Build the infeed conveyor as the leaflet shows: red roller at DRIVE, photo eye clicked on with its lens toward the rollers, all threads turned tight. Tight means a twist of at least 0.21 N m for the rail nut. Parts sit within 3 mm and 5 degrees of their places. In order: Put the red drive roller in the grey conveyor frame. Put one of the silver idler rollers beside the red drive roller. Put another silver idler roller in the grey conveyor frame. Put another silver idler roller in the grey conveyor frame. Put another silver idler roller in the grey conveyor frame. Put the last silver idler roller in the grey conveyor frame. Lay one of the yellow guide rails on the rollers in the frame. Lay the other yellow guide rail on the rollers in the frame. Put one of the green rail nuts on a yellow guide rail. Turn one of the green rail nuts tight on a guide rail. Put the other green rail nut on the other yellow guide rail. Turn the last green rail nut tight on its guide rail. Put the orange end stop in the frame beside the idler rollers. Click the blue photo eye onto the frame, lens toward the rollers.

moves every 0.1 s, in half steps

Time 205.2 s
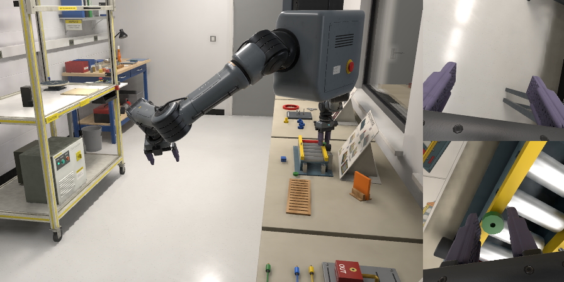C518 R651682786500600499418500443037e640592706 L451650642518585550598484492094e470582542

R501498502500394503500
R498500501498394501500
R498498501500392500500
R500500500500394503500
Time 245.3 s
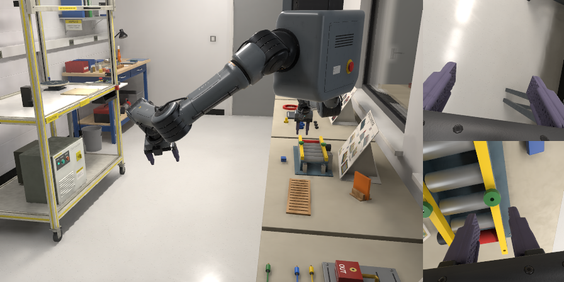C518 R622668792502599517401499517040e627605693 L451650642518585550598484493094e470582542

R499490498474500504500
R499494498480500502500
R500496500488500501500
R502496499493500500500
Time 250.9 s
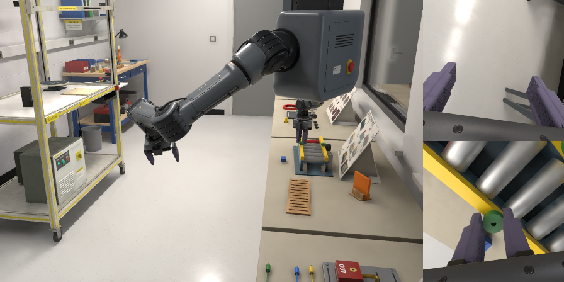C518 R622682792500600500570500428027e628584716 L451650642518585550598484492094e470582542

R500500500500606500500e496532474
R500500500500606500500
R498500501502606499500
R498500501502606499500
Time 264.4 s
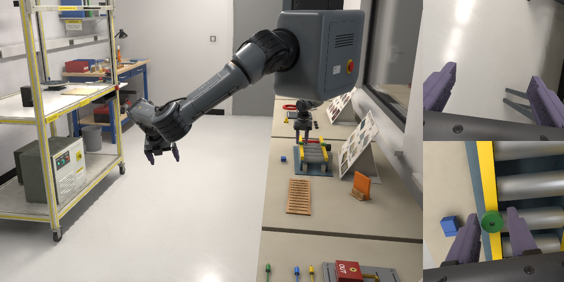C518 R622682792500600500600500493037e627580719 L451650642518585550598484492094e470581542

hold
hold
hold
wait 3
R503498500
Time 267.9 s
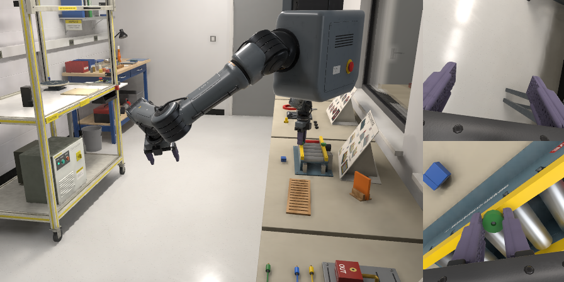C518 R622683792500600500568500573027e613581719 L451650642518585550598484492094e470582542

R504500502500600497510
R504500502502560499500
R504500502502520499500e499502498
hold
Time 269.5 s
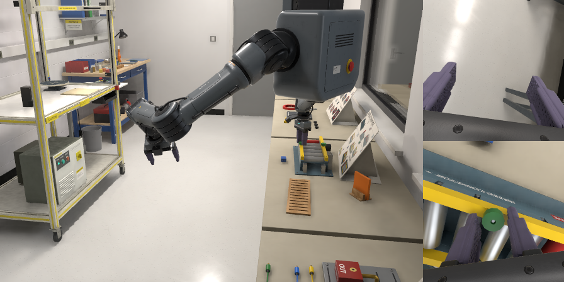C518 R622682792501600500454500589037e616593709 L451650642518585550598484492094e470581542

R500500500498398501500
R500500500498398501500
R501498502500398500500
R500500500500400500500
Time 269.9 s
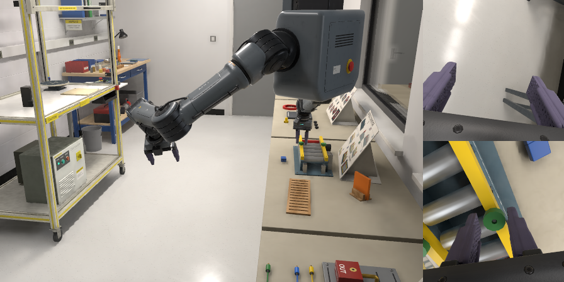C518 R622682792501600500405501530037e621594708 L451650642518585550598484492094e470581542

R500502500500400503500
R501500502500398503500
R501500502500404500500
R499500498500442500500
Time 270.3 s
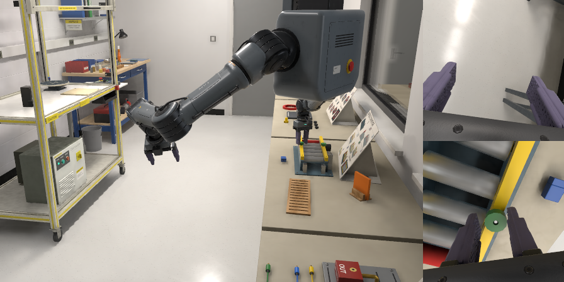C518 R622682792501600500409501459037e626591711 L451650642518585550598484492094e470581542

R499500498498482501500
hold
R501498502500502500491
hold
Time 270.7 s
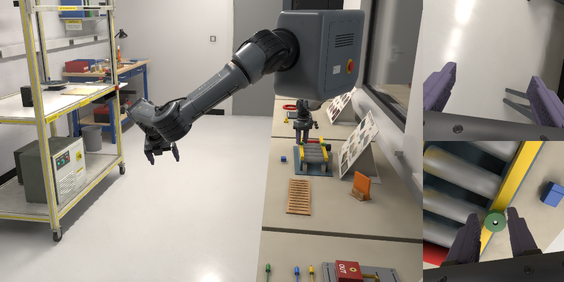C518 R622682792500600500410500457036e626590711 L451650642518585550598484492094e470581542

hold
R500500500500500500491
hold
R504500502500500500491
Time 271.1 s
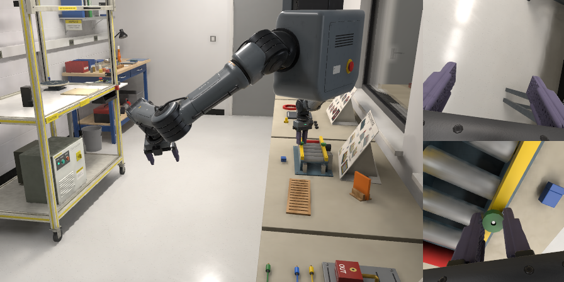C518 R622682792500600499410500456027e626590711 L451650642518585550598484492094e470581542

hold
hold
R504500502502500499500
R505500504503508500500
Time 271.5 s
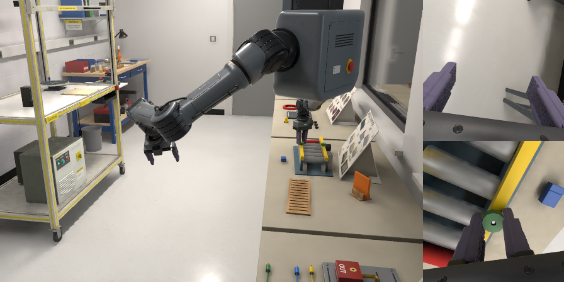C518 R622682792500600500410500457027e626590711 L451650642518585550598484492094e470581542

R505500504503544500500
R505500504502584499500
R505500504502602499500
R505500504502606499500
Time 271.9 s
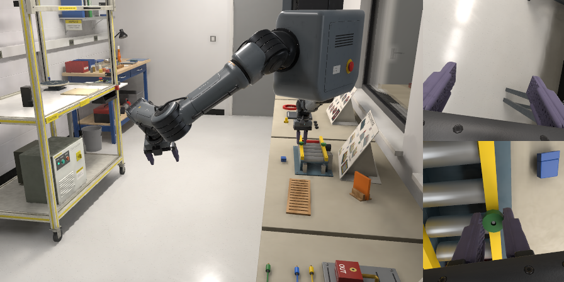C518 R622683792500600500401500516027e623594708 L451650642518585550598484493094e470581542

R505500504502606499500
R505500504502604499500
R505500504502604499500
R505500504502602499500
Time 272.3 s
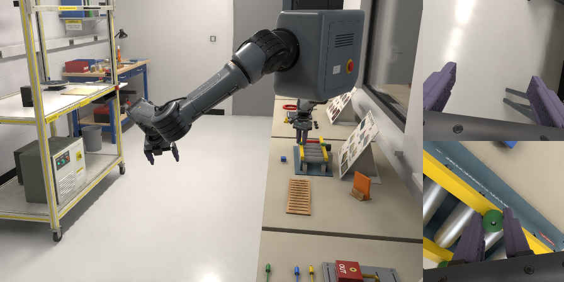C518 R622683792500600500434500575027e618594708 L451650642518585550598484493094e470581542

R505500504502582499500
R505500504502558499500
R505500504502548499500
R505500504502548499500
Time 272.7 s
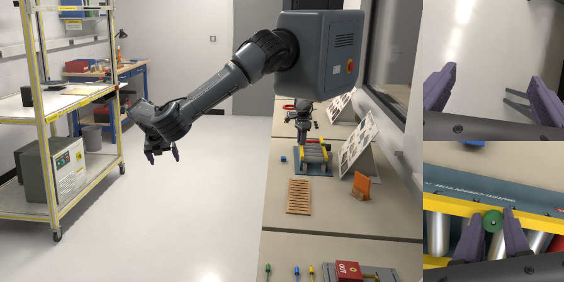C518 R622683792500600500481500598027e614592710 L451650642518585550598484492094e470581542

R505500504502548499500
R505500504502548499500e496492508
R505500504502548499500
R504500502502548499500
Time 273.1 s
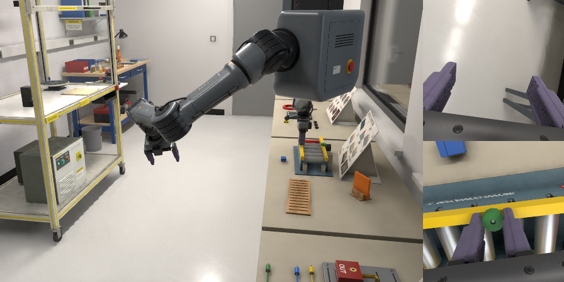C518 R622683792500600500511500599027e613590712 L451650642518585550598484492094e470581542

R502500503502548499500
R501500504503548500500
R499500506503548500500
R499498506503544500500
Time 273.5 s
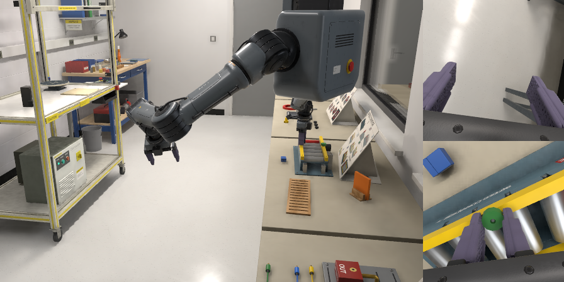C518 R622683791500600500547500588027e612587714 L451650642518585550598484492094e470581542

R499498506502530499500
hold
hold
R499498508
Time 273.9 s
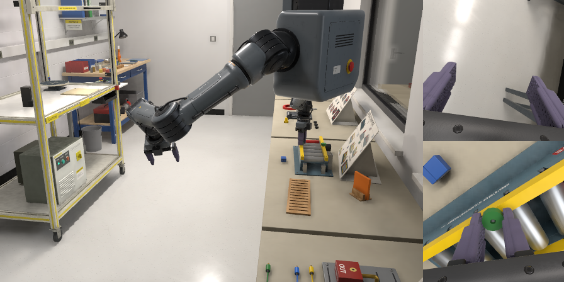C518 R622683791501600500554500584026e612586715 L451650642518585550598484492094e470581542

R497496510502506503500
R498496511502520503500
R498496511503532500500
R498496511503526500500
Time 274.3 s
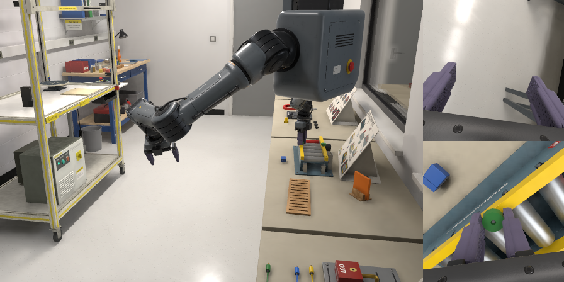C518 R622683791500600500565500576027e612584717 L451650642518585550598484493094e470581542

hold
hold
R500498503500500500500
hold
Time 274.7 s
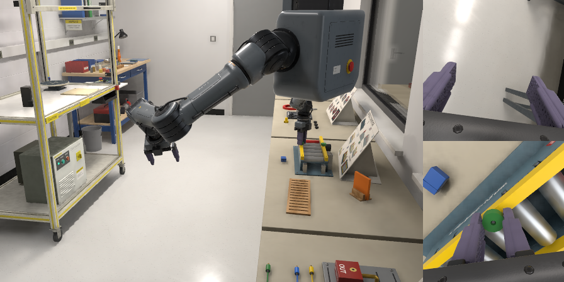C518 R622683792500600499567501574027e613583717 L451650642518585550598484493094e470581542

hold
hold
R501500502
hold
hold
hold
R500500500500500500513
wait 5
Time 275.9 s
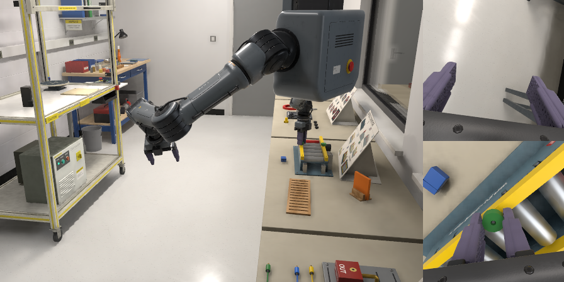C518 R622683792500600499567501574027e612584717 L451650642518585550598484492094e470581542

hold
hold
R500500500
R500488503502502499500
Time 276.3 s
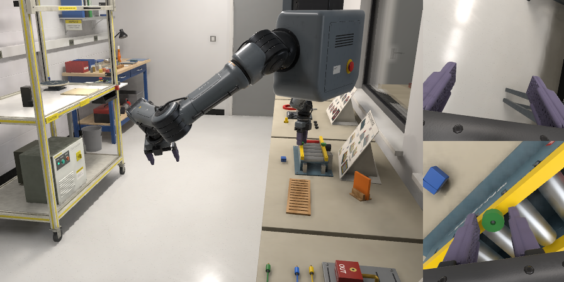C518 R622683792500600499567501574040e613584717 L451650642518585550598484492094e470581542

R500470507503502500500
R499456506
R501450502
R500458500
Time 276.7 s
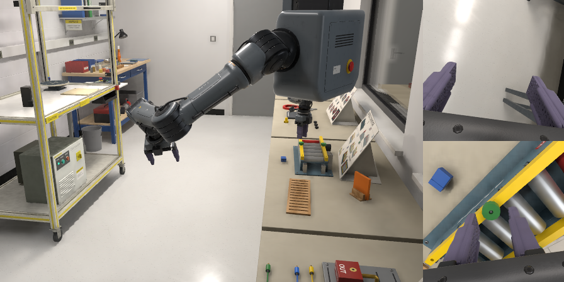C518 R622673793499600501568500574040e609586714 L451650642518585550598484492094e470581542

R499470498
R499482498
R500494500
hold
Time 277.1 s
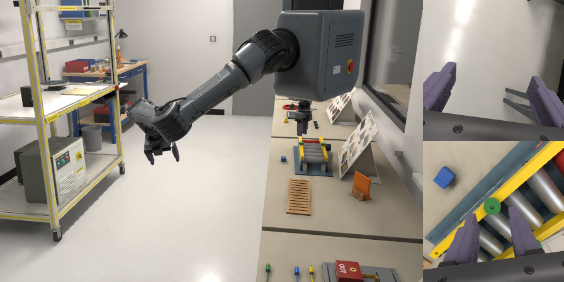C518 R622670792499600501567500574040e608587714 L451650642518585550598484492094e470581542

hold
hold
hold
R504496505503496498500
R510492510506490495500
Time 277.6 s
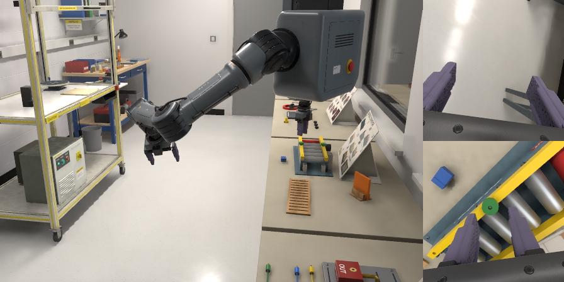C518 R623669793501600502566498575040e608587714 L451650642518585550598484492094e470581542

R513490515507482493500
R515484521509474489500e507518485
R516478526512466486500e508526477
R513474528514458485500e507530473
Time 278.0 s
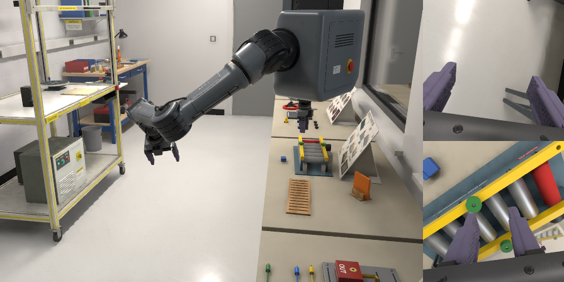C518 R626665798508599511547486587040e609591710 L451650642518585550598484492094e470581542

R507466530516452481500e508532470
R497460530516444478500e511534465
R480456527515436477500e514536461
R462452520516430474500e514538455
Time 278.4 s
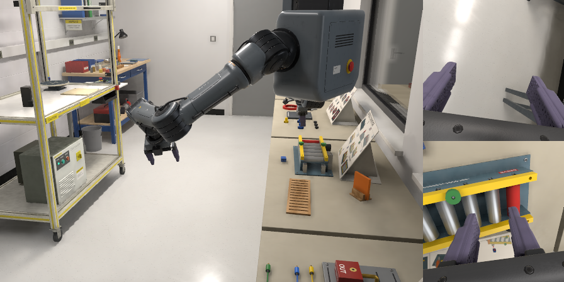C518 R623656804515595528501471596040e611598703 L451650642518585550598484492094e470581542

R445450510515424472500e518540450
R428452495513420471500e520538446
R409456479512416469500e522538442
R394458463511414467500e526534440
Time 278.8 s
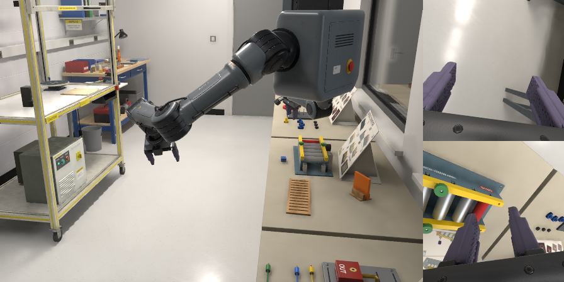C518 R606645802513587547439470573040e616606692 L451650642518585550598484492094e470581542

R382462442509412469500e529532437
R376466424508412470500
R376472407509412471500
R380472392510414473500
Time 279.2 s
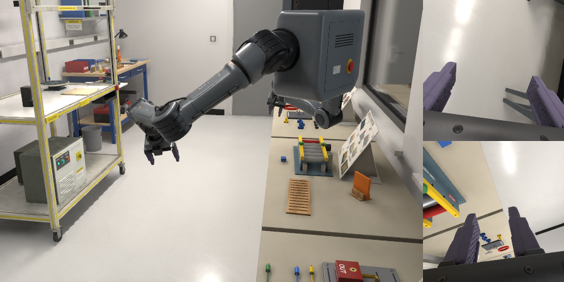C518 R579638783497582557402486516040e623613678 L451650642518585550598484492094e470581542

R387472377510418476500
R399472373509424479500
R409472371510428483500
R422470374509434486500
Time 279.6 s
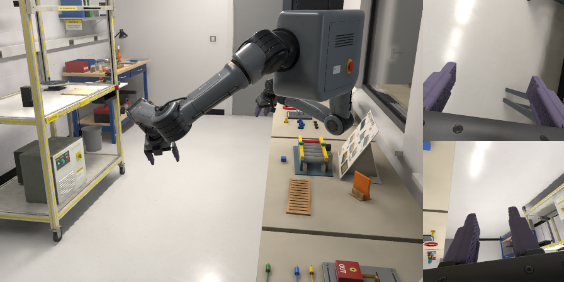C518 R558631755477579556409503459040e631615665 L451650642518585550598484492094e470581542

R436470381509442489500
R450470393509450491500
R462472406507458493500
R471474422506464495500
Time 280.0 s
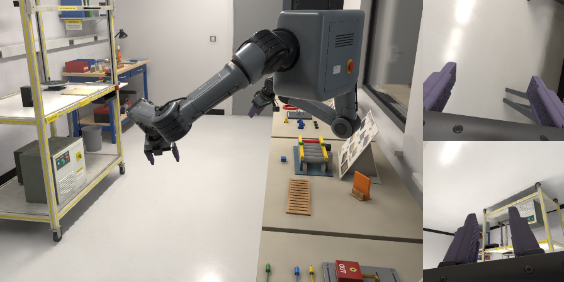C518 R548625732463578551430512430040e635616655 L451650642518585550598484492094e470581542

R477480440506472498500
R485486459503482498500
R494492477502490499500
hold
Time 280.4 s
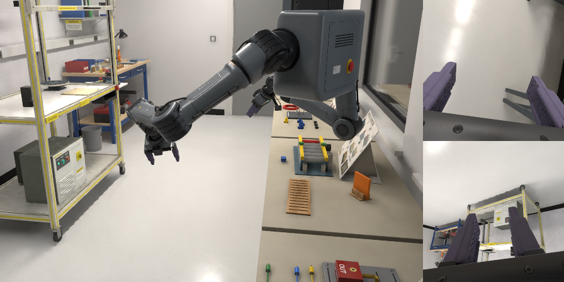C518 R545622724458577548439515422040e635616650 L451650642518585550598484492094e470581542

R499500498500500500500
hold
hold
hold
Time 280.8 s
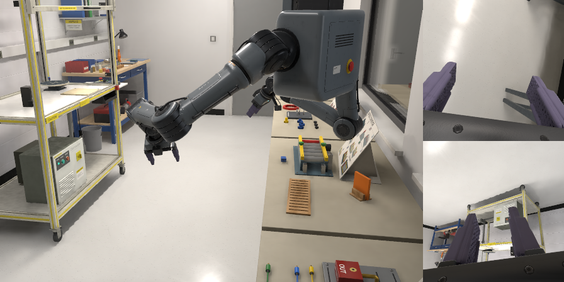C518 R545622724458577548439515422040e636616650 L451650642518585550598484492094e470581542

B503503493
B507508482
B512514469
B517519457
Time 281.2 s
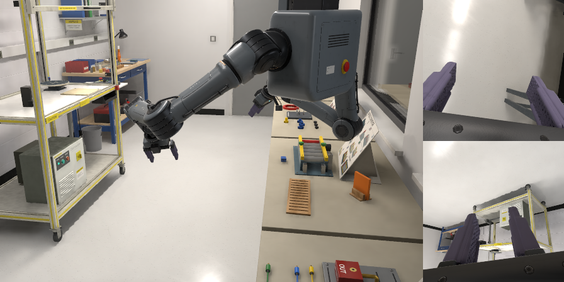C518 R548622726461577551434515427040e634616647 L449650651521585549598484486094e463581547

B522524446
B526527437
B528529431
B530531427
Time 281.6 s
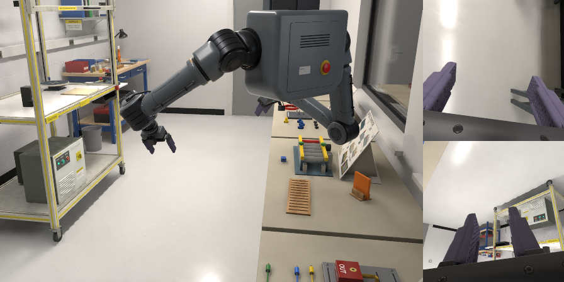C518 R558622730472577557421515441040e627616635 L446650676530585544593484467094e440581570

B531532426
B530532426
B529530429
B527528435
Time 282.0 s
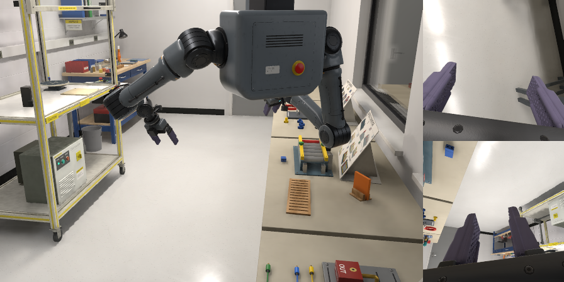C518 R569622731485577562410515460040e615616624 L448650703539585536583484447094e419581602

B524525442
B520521450
B515517461
B510511474
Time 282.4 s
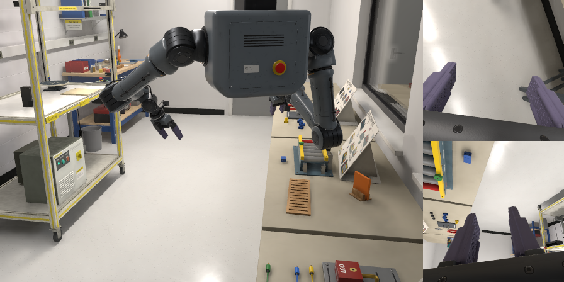C518 R576622732494577564405515472040e606616618 L452650720544585530576484437094e409581627

B505506487
B501502495
B499500495
B499501490
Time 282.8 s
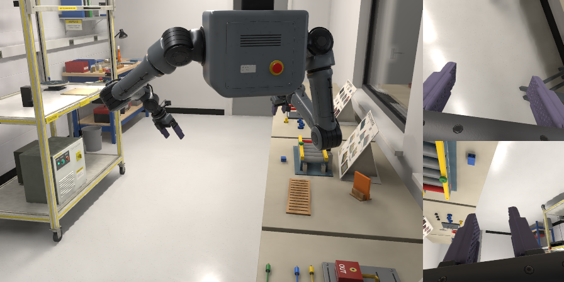C518 R578622731496577564404515475040e605616617 L454650723544585529574484435094e408581631

B499502483
B498503477
B498504471
B497505466
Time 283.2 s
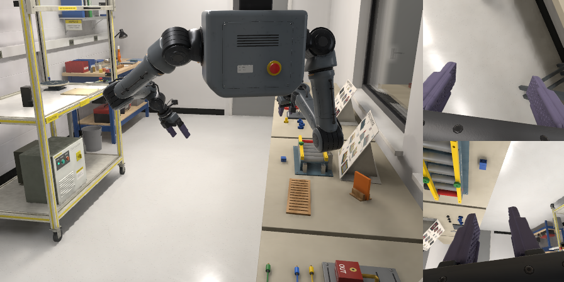C518 R587622726501577564403515483040e605616611 L462650727547585525568484429094e409581639

B497505462
B497505457
B496506451
B496507447
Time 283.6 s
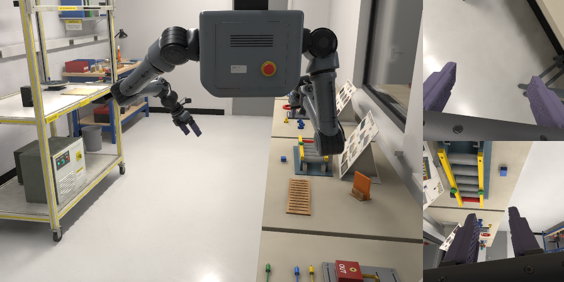C518 R601622715510577563401515497040e603616600 L478650734550585519558484420094e413581653

B496508443
B495508439
B495508435
B495509431
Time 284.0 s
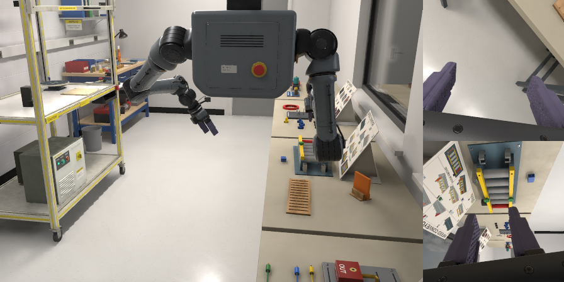C518 R618622697521577560402515515040e598616584 L501650739552585509541484410094e421581672

B495509428
B494510425
B494510423
B494510421
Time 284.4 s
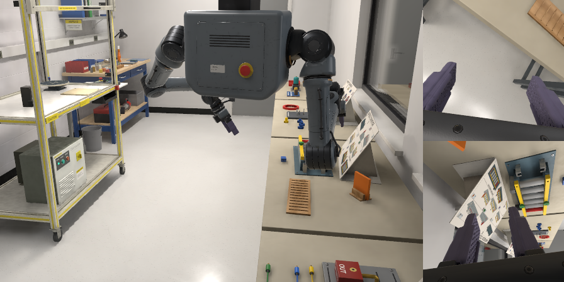C518 R633622672535577553409515538040e588616567 L529650740553585496520484403094e435581692

B494511419
B494511418
B494511417
B494511416
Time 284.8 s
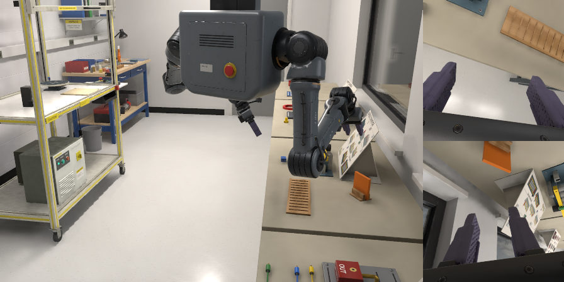C518 R643622641547577543421515559040e572616551 L559650733550585483494484402094e456581710

B494511415
B494511415
B494511415
B494511416
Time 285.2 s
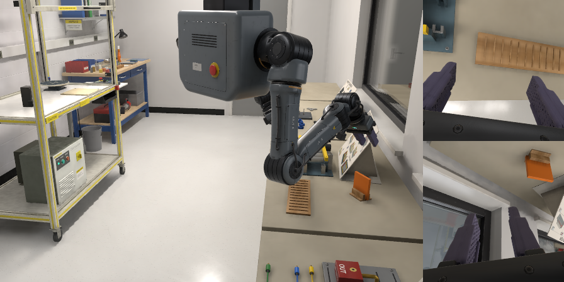C518 R645622608557577529439515578040e553616539 L588650718544585471469484406094e482581723

B494511417
B494510420
B494510422
B494510423
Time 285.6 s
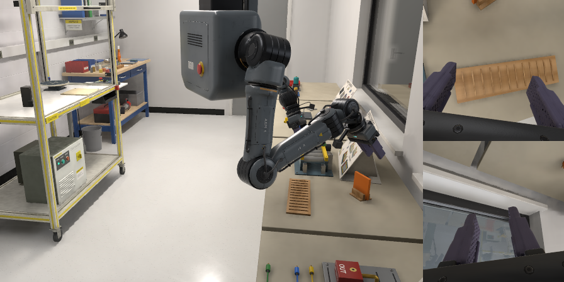C518 R638622577562577515460515590040e532616533 L610650698536585461447484417094e509581729

B494510426
B495509429
B495509433
B495508436
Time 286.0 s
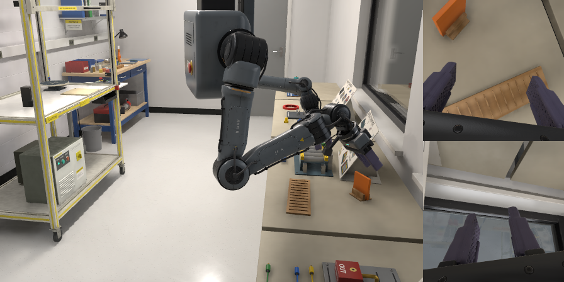C518 R626622552564577501480515597040e513616531 L625650677527585454431484430094e533581728

B496508440
B496507444
B496506449
B496506453
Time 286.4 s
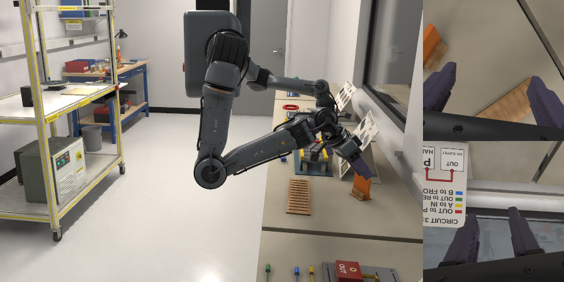C518 R615622537563577492495515599040e498616533 L632650660519585451421484441094e552581723

B497506458
B497505463
R500500500 B497504468
B498503474
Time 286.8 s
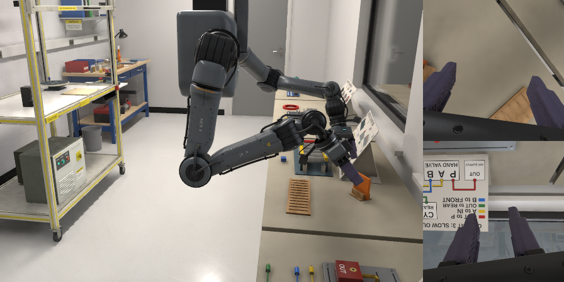C518 R605622526562577484507515599040e488616536 L636650646513585449415484451094e564581719

B499502479
B499502485
B499501490
hold
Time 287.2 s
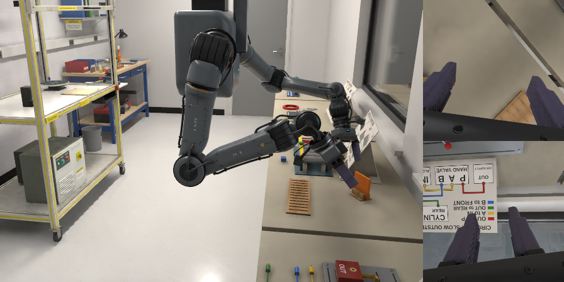C518 R600622521561577481512515598040e484616537 L637650640511585448412484455094e569581716

hold
hold
hold
hold
hold
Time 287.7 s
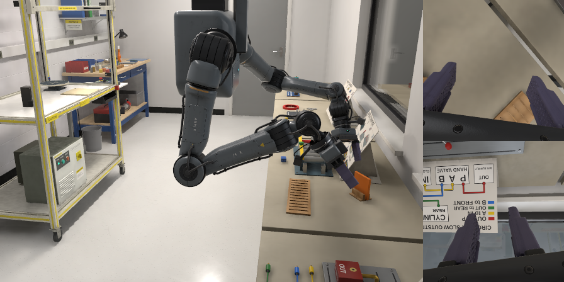C518 R600622521561577481512515598040e484616537 L637650640511585448412484455094e569581716

L500500500500498500500
L502498502498494504500
L504498506498490506500
L507496508497484510500e504492504
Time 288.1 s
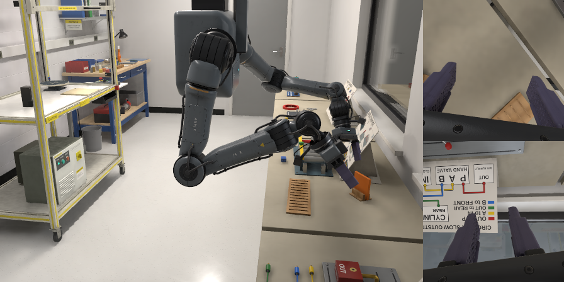C518 R600622521561577481512515598040e484616537 L638650641511585448416480450094e569581716

L507496510495478514500e504490506
L511494513495472516500e504490506
L513492517495468520500e506490504
L515490519494462525500e506488504
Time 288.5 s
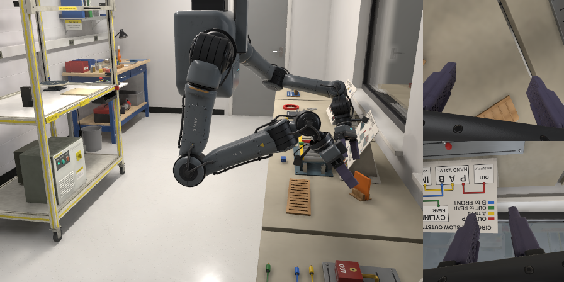C518 R600622521561577481512515598040e484616537 L640648644511584447433467434094e570579717

L517488519490458527500e506486506
L518488523490454529500e507484508
L520486525490450533500e507482510
L522484526489446535500e507482510
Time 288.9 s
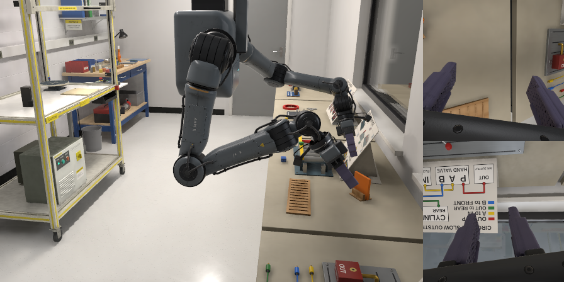C518 R600622521561577481512515598040e484616537 L645645649511582444470449419094e571576719

L522482528489444537500e507482508
L522480530487442539500e507478510
L524480532487440539500e505480510
L525478534487438541500e505480510
